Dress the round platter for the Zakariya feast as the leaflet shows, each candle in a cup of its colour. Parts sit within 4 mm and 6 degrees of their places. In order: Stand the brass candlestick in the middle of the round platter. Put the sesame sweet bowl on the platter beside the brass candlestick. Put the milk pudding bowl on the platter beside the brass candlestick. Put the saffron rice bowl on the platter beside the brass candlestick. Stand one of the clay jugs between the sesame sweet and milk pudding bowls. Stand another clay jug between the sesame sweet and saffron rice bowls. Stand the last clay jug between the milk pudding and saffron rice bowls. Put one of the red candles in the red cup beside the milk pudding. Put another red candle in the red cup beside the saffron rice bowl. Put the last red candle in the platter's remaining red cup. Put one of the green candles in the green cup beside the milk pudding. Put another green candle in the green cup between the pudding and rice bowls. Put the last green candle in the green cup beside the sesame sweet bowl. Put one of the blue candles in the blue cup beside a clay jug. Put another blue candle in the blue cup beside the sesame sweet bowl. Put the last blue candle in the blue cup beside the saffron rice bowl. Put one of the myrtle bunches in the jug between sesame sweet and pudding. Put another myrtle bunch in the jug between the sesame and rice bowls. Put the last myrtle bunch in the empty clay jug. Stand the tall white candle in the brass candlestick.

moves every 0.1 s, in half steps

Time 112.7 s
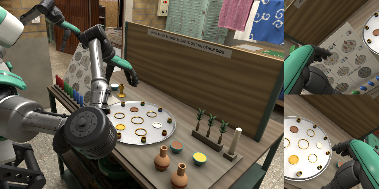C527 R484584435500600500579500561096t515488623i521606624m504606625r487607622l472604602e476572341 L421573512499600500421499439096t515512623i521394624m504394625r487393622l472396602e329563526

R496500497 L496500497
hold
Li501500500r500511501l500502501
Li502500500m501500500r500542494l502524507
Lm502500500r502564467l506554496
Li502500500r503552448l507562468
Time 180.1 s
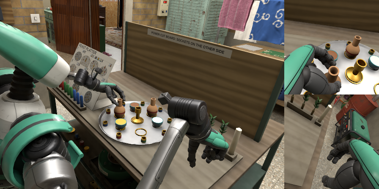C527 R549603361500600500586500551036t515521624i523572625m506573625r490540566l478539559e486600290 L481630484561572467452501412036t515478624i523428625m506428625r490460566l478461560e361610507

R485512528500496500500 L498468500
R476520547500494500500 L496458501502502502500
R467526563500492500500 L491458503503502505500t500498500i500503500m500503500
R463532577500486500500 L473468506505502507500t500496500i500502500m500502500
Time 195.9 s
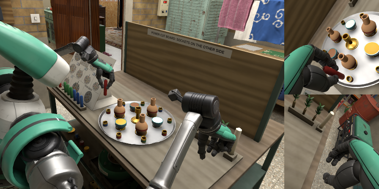C527 R556603369500600500583500556023t515528624i524566625m506566625r490540566l478539559e494597296 L466610483499600499402498479006t515464624i524442626m506442625r490458556l478458551e369596509

L595510455500498498500e601490501
L597510456500496500500
L597510456500496500500
L595510455
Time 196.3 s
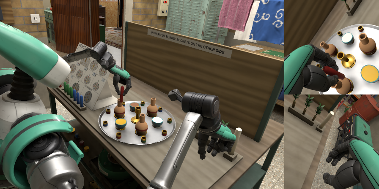C527 R556603369500600500583500556023t515528624i524566625m506566625r490540566l478539559e494598296 L487612473498600499403498477006t515464624i524442626m506442625r490458556l478458551e392594507

L594512457500498498500
L596510457500496498500
L596510457e584488457
L596510457500498498500e577484452
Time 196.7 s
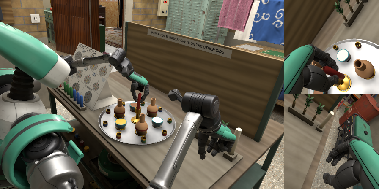C527 R556603369500600500583500556023t515528624i524566625m506566625r490540566l478539559e494598296 L508615463498600499403498475006t515464624i524442626m506442625r490458556l478458551e412592499

L596510457
L596512457500498498500
L594516459
L585522464500498498500
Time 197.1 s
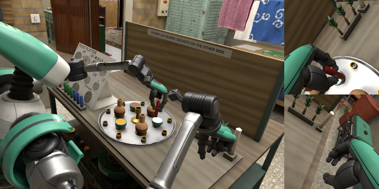C527 R556603369500600500583500556023t515528624i524566625m506566625r490540566l478539559e494598296 L528618453497600499403497474006t515464624i524442626m506442625r490458556l478458551e429591485

L572526470
L546530481i497512495m500506498r500499500e526498464
L521528493e508490487
L508516501498498498500e498494500
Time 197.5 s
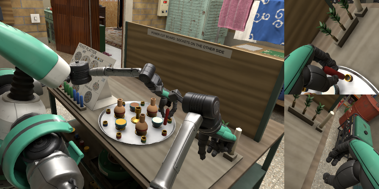C527 R556603369500600500583500556023t515528624i524566625m506566625r490540566l478539559e494598296 L537624449498600500404498473006t515464624i524443625m506442625r490457556l478458551e436590475

hold
hold
hold
L499516504501500496500
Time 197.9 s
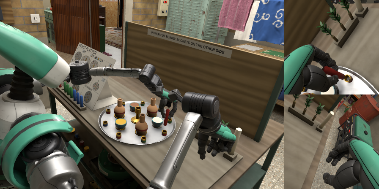C527 R556603369500600500583500556023t515528624i524566625m506566625r490540566l478539559e494598296 L537625449499600499404499473006t515464624i524443625m506442625r490457556l478458551e436590475

L499532506501500492500
L497538504501500494500
L498532502501500496500
L500522500
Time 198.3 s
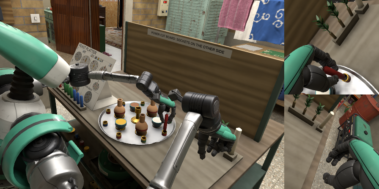C527 R556603369500600500583500556023t515528624i524566625m506566625r490540566l478539559e494598296 L537632450503600500404503473006t515464624i524443625m506442625r490457556l478458551e434594479

L500514500
L500512500
L498514500
L498520500
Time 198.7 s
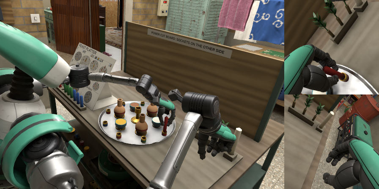C527 R556603369500600500583500556023t515528624i524566625m506566625r490540566l478539559e494598296 L537635450503600500404503473006t515464624i524443625m506442625r490457556l478458551e434596479

L500522502
L500516500
L500508500
hold
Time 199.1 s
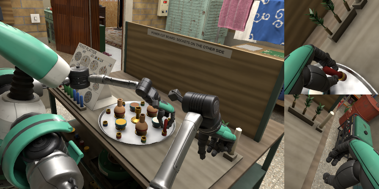C527 R556603369500600500583500556023t515528624i524566625m506566625r490540566l478539559e494598296 L537639450503600500404503473006t515464624i524443625m506442625r490457556l478458551e434598479

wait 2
Lt502491498i499506498m500503499
L500500500500498498500t499500500i500501500m500501500
Lt500501500i500499500m500499500
Lt500501500i500498500m500498500
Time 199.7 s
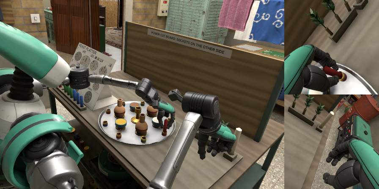C527 R556603369500600500583500556023t515528624i524566625m506566625r490540566l478539559e494598296 L537639450504600500404504472009t514466625i524442626m506442625r490457556l478458551e434598479

Lt500501500i500498500m500497500
L500496500t500502500i500497500m500497500
L498482500t501508500i500492500m500492500r500502503l500501503
L498466500500502500500i499493500m500494500r500503504
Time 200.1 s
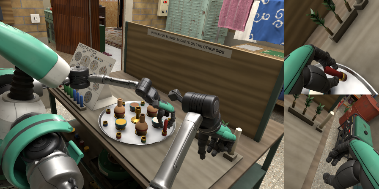C527 R556603369500600500583500556023t515528624i524566625m506566625r490540566l478539559e494598296 L537637450504600500404503472016t514468625i524438626m506437625r490457556l478458551e434597479

L500452500t501505500r500502506l501502506e501472496
L500442500500502500500t500500499i499500500m501500500l500501503
L492442501t500501500i500499500m500499500
L481446505500502502500r500500502l500500502
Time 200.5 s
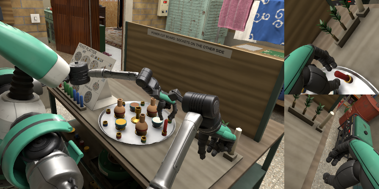C527 R556603369500600500583500556023t515528624i524566625m506566625r490540566l478539559e494597296 L536626450504600500404503473024t515473624i523433626m506434625r490459562l478460556e434592479

L459456517r500500502
L433470527500502500500m500499500r500500502
L411484534500502500500r500500502l500500502e431496570
L399494536500502502500r500500502e421500570
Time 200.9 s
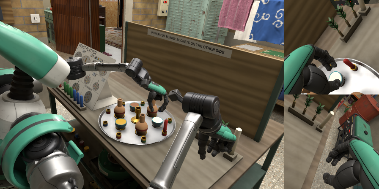C527 R556603369500600500583500556023t515528624i524566625m506566625r490540566l478539559e494598296 L526619454504600500403504474027t515474625i524432626m506432625r490459564l478460558e424589489

L396500537500504502500e416508565
L396500537l501501501e411508558
L396500539500504502500e408510549
L398500542e404510543
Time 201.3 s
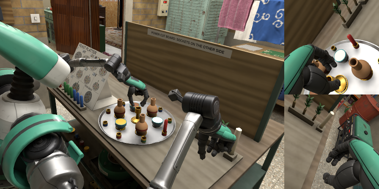C527 R556603369500600500583500556023t515528624i524566625m506566625r490540566l478539559e494598296 L501619464504600500403504477027t515474625i524432626m506432625r490460566l479461560e405591502

L399502546499504504500e399510536
L401502548499504504500
L402500550500504502500
L404500555500504502500
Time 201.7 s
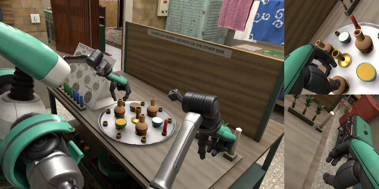C527 R556603369500600500583500556023t515528624i524566625m506566625r490540566l478539559e494598296 L480619474503600500402503479027t515474625i524432626m506432625r490460566l479461560e382594509

L405500557499506504500
L407500559
L408502562500504502500e386502479
L410500564500506502500
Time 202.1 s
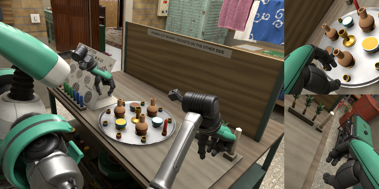C527 R556603369500600500583500556023t515528624i524566625m506566625r490540566l478539559e494598296 L460619487502600500402502482027t515474625i524432626m506432625r490460566l479461560e357596507

L412500566500506502500
L414502567500504502500
L415500569500504502500
L417500569500504502500
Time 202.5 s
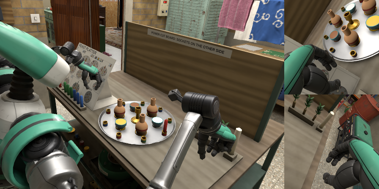C527 R556603369500600500583500556023t515528624i524566625m506566625r490540566l478539559e494597296 L441619501502600500401501486027t515474625i524432626m506432625r490460566l479461560e336597498

L417498569500504502500
L415498569500504502500
L415500571500504502500
L417500571502504502500e465506468
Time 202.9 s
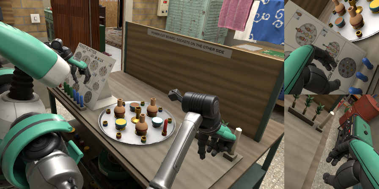C527 R556603369500600500583500556023t515528624i524566625m506566625r490540566l478539559e494597296 L423619517501600499401501489027t515474625i524432626m506432625r490460566l479461560e324596488

L417500571502504502500
L417500569500504502500
L417500569
L417500569500502500500
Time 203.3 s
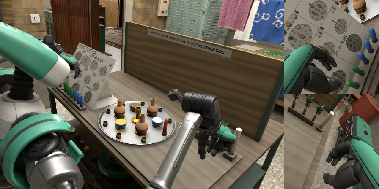C527 R556603369500600500583500556023t515528624i524566625m506566625r490540566l478539559e494598296 L405619532501600499400500491027t515474625i524432626m506432625r490460566l479461560e319597484

L417500569500502500500
L419502570502504502500
L426510565
L436520554
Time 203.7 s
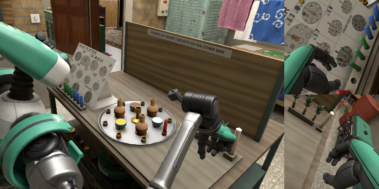C527 R556602369500600500583500556023t515528624i524566625m506566625r490540566l478539559e494598296 L390619545501600500400501494027t515474625i524432626m506432625r490460566l479461560e319596483

L456526535
L477524516
L493516507
hold
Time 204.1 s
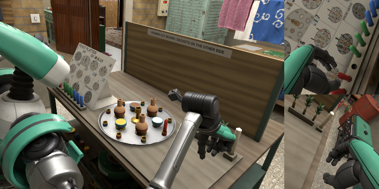C527 R556603369500600500583500556023t515528624i524566625m506566625r490540566l478539559e494598296 L382625552500600500400500494027t515474625i524432626m506432625r490460566l479461560e319596483

L500500500500502500500
hold
hold
L500508498
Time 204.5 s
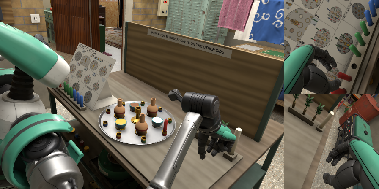C527 R556603369500600500583500556023t515528624i524566625m506566625r490540566l478539559e494598296 L382625552500600500400500494027t515474625i524432626m506432625r490460566l479461560e319596483

L501520496e496508497
L501532496500498502500
L500540498t500496500i500504500m500503500
L498546498t500494500i500507500m500505500
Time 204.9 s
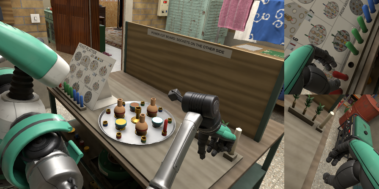C527 R556602369500600500583500556023t515528624i524566625m506566625r490540566l478539559e494597296 L382630552499600500400499494027t515474625i524432626m506432625r490460566l479461560e318597482

L498542500t500494500m500505500
L500532500t500495500i500507500m500505500
L500522500t500495500i500507500m500505500
L500512498t500495500i500507500m500505500
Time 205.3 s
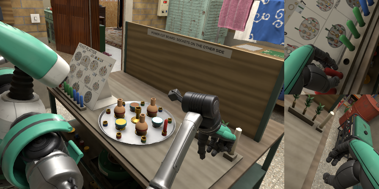C527 R556603369500600500583500556023t515528624i524566625m506566625r490540566l478539559e494597296 L382639552499600500400499494012t515467625i524441626m506439626r490460566l479461560e317597481

Lt500494500i500507500m500505500
L500500500t500496498i499504498m500502499
Lt501489496i498506497m500504498r500500498l500499498
L500498500t502482493i498508496m500507496r500500497l501500497
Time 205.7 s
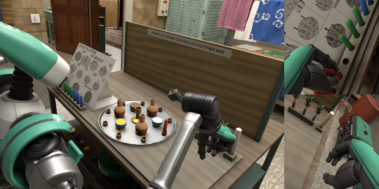C527 R556603369500600500583500556023t515528624i524566625m506566625r490540566l478539559e494597296 L382639551499600500400499494009t515467625i524445626m506441626r490460566l479461560e317597481

L500484500t502481493
L500466500i498509497m500508496r500500497l501500497
L502448498t502483494m499509496r500500497
L505436495l500500498
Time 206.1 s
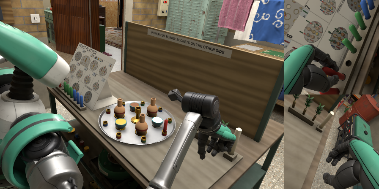C527 R556603369500600500583500556023t515528624i524566625m506566625r490540566l478539559e494597296 L382633551500600500400499494006t515464624i524445626m506441625r490460562l479461556e318597482

L510430490498498500500r500500497l500500498
L515432484
L522438475500498500500i498509496r500500497l500499498
L532446467
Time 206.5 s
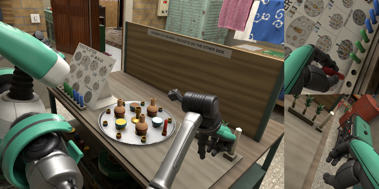C527 R556603369500600500583500556023t515528624i524566625m506566625r490540566l478539559e494597296 L385618548500600499400500492006t515464624i524445626m505441625r491460559l479460553e319596483

L542456456500498502500
L549464448500496500500r499499499l500499499
L555474438
L560484433500498500500e500506500
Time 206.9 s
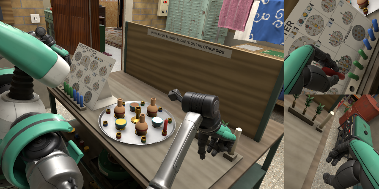C527 R556603369500600500583500556023t515528624i524566625m506566625r490540566l478539559e494597296 L395610537499600500400499490006t515464624i524446625m505441625r490459557l479459552e319596483

L565494430498496500500r500499499l500499499
L569500427498496500500
L572504425500496500500
L572508423500496500500r500498499
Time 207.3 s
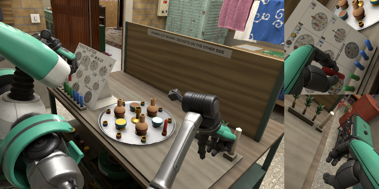C527 R556602369500600500583500556023t515528624i524566625m506566625r490540566l478539559e494598296 L410610521498600500401498487006t515464624i524446625m505441625r490458556l478458551e320596484

L570510423498496498500
L570510425498496498500
L572508425500494498500
L572508423500494500500
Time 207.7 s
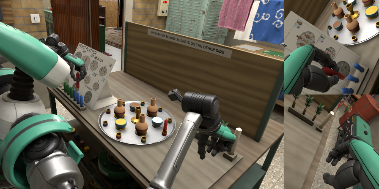C527 R556603369500600500583500556023t515528624i524566625m506566625r490540566l478539559e494598296 L425612504499600499401499484006t515464624i524446625m505441625r490457556l478458551e325596490

L572510423498494500500
L570510425
L570508425500496498500e573496549
L570508423500494498500
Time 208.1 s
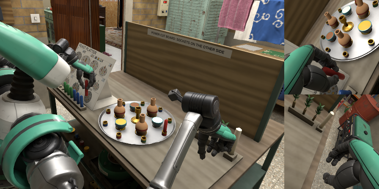C527 R556603369500600500583500556023t515528624i524566625m506566625r490540566l478539559e494598296 L441615487499600499402498481006t515464624i524446625m505441625r490457556l478458551e340596500

L572508423
L572510423500496500500
L572508425500496500500
L572508425498496500500m500510495e615486517
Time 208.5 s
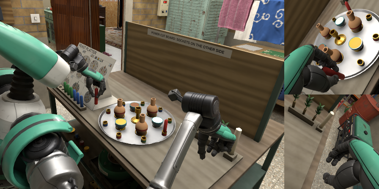C527 R556603369500600500583500556023t515528624i524566625m506566625r490540566l478539559e494598296 L456617471498600499403498477006t515464624i524446625m505441625r490457556l478458551e364595508

L570508423498496498500
L568508422500496498500
L570510423
L570510425500498500500
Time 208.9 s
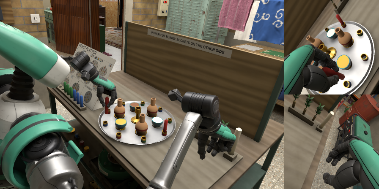C527 R556603369500600500583500556023t515528624i524566625m506566625r490540566l478539559e494598296 L469618456499600499403498475006t515464624i524446625m505441625r490457556l478458551e389592507

L565510430500498500500e598484470
L555512438500498498500e581484467
L538514458500498498500
L522514475
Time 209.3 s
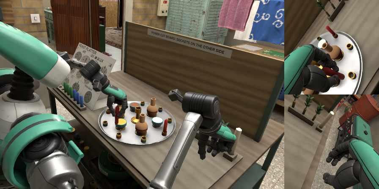C527 R556603369500600500583500556023t515528624i524566625m506566625r490540566l478539559e494598296 L482621442498600499404498473006t515464624i524446625m505441625r490457556l478458551e407589501

L510510490
hold
Lt501484494
hold
